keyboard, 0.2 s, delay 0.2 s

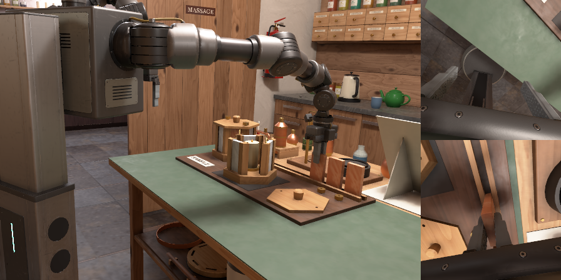R 389 351 1253, 0 100 0, 83 0 55, 14. L -233 176 1302, 0 100 0, 85 0 -52, 110. Base. Camera 1252, 1 23 97, 100 -3 0

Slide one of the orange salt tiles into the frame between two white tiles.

R> a6 r41 w2 e1 x14
